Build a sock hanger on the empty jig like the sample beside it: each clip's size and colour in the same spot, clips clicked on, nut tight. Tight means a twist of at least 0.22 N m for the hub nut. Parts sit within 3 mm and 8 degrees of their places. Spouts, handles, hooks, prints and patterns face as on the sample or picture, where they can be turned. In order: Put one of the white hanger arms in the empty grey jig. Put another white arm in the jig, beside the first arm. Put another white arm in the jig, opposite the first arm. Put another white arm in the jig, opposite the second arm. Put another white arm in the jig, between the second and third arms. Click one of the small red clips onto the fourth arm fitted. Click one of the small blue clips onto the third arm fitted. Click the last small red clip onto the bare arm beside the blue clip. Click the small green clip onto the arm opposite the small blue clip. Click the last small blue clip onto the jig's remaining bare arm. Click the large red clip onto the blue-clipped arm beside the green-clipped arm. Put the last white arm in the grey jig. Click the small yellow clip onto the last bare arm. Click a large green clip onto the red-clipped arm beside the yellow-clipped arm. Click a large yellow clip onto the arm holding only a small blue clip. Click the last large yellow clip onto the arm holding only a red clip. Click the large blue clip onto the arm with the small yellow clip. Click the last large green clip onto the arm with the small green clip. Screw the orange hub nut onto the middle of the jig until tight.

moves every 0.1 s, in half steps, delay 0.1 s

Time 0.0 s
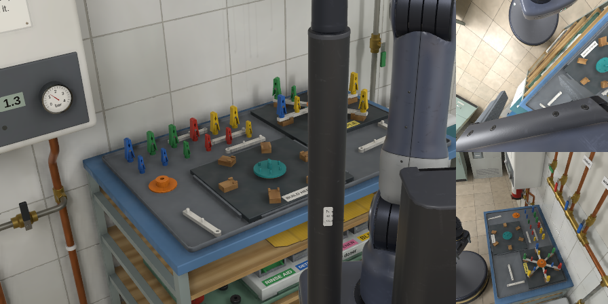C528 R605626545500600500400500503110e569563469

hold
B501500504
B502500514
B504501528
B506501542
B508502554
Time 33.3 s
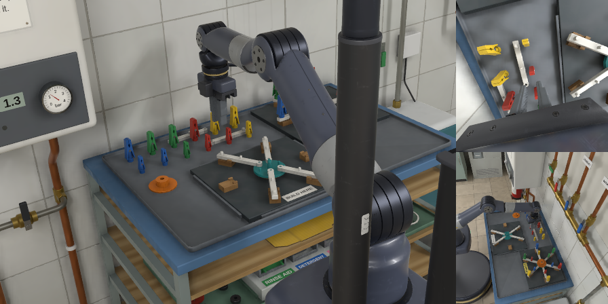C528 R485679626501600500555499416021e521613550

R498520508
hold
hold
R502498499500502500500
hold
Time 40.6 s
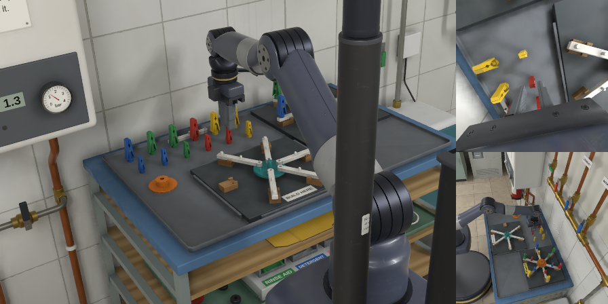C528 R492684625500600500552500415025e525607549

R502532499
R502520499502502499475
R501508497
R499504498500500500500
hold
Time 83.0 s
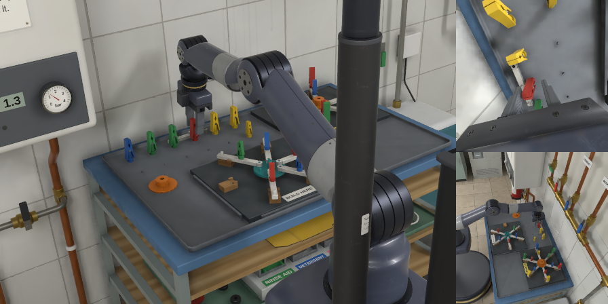C528 R469686631493599512550514415037e514620551

R500504500
hold
R502500499
hold
hold
R504478495502496499500
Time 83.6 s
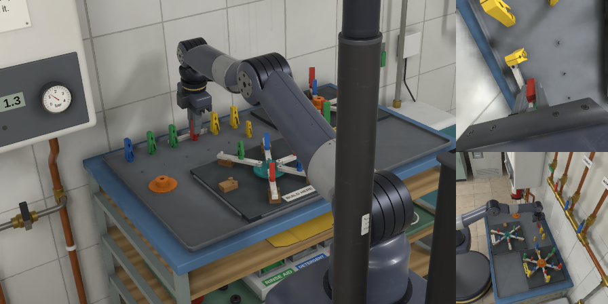C528 R469687632493599512550514415015e514620551

R515460490501490497500
R544452476498474497500
R575456466496456493500
R598462455497438490500
R610472451496428489500
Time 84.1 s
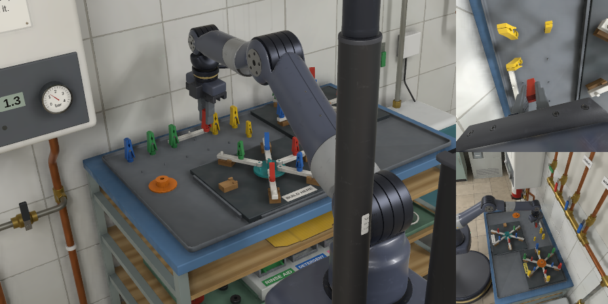C528 R483677625494599509576510435015e523602544

R613476449494424490500
R612478450492424490500
R603482455493434492500
R588490461494448494500
R561506471495464496500
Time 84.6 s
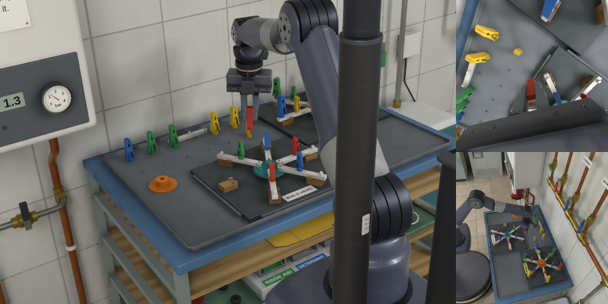C528 R511672612499600502600502492015e537586535

R536520482496480497500
R517518493499490498500
hold
hold
hold
hold
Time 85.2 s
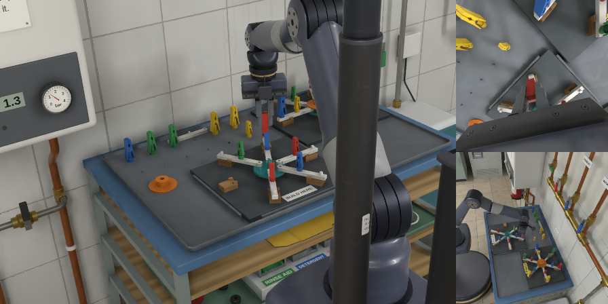C528 R516675610500600500600500503015e539585534

hold
R499504498498502501500
R499508498497502499500
R502510499
R502510499
R502510499
R501508497
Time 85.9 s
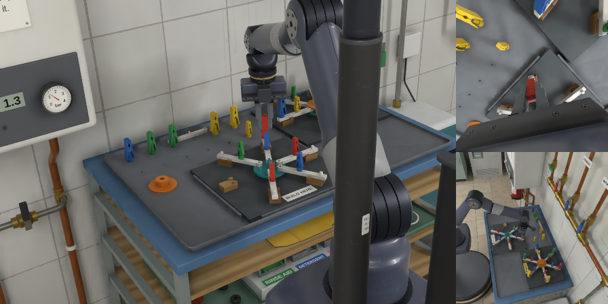C528 R516678610500600499600500502015e538587536

R501508497
R501512497
R502518499
R502522499
R502526499
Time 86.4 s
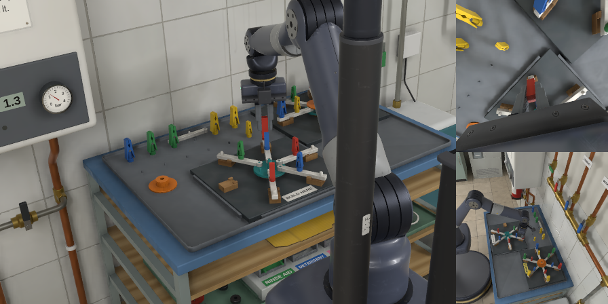C528 R516678610500600499600500502015e538587536

R501528497
R502524499
R502518499
R502512499
R502508499
R502504499
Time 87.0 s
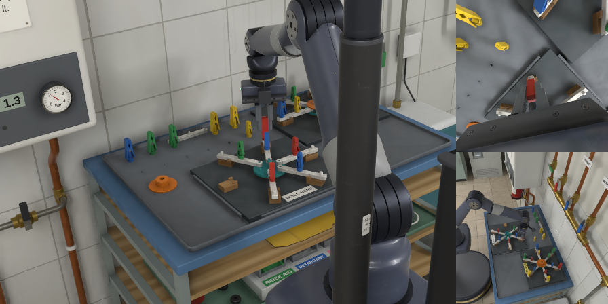C528 R516678610500600499600500502015e538587536

hold
hold
R502498499
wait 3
R502500499500500500512
hold
hold
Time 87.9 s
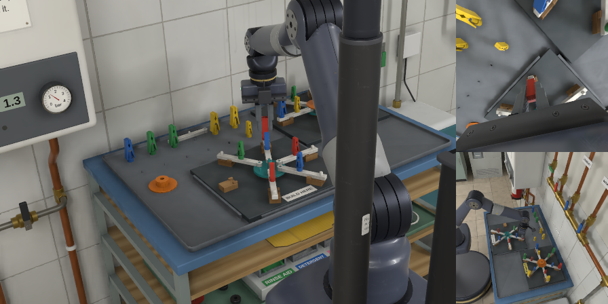C528 R516678610500600498600500501021e538587536

hold
R499492498
R501476497
R496458500501498502500
R483442507504496503500
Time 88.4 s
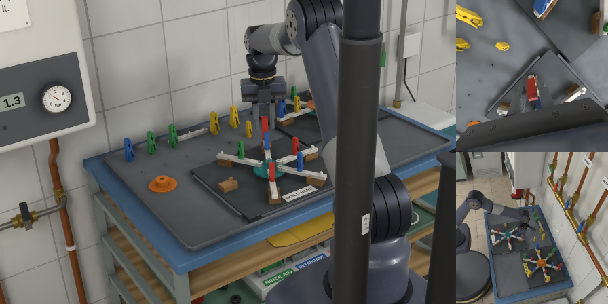C528 R516675610500600499600500502027e538586535

R461446517508494502497
R425472534515490503500
R396502548521486504500
R388516553523482505495
R390516554526482506500
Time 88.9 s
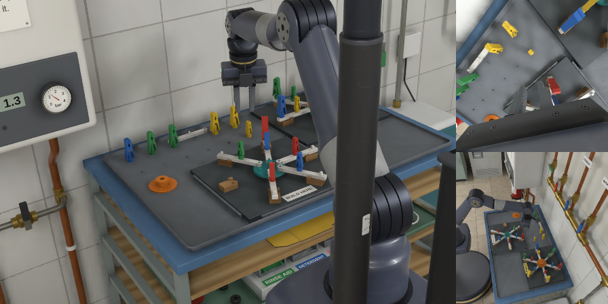C528 R497668619497599511599502511020e530591537

R389516555528482505500
R394518552525482504500
R407524547523486504500
R428532540518490504500
R455540530514492504500
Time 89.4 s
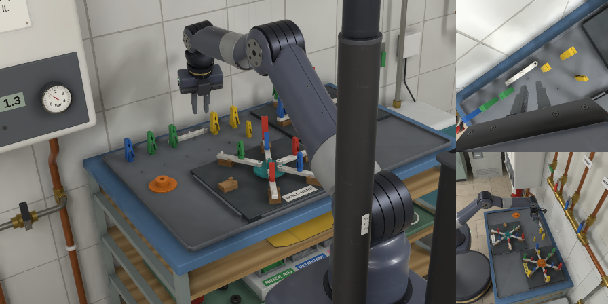C528 R470674633491595531596501526019e516605543

R478536519510494501500
R493518508
R500504500
hold
hold
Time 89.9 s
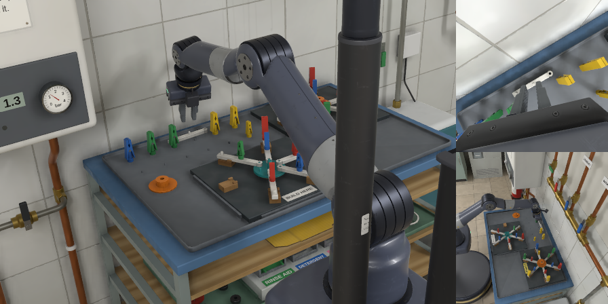C528 R465680636489593536595500530019e514608544

R502514503
R499532507
R499542510
R500538509
R501530506
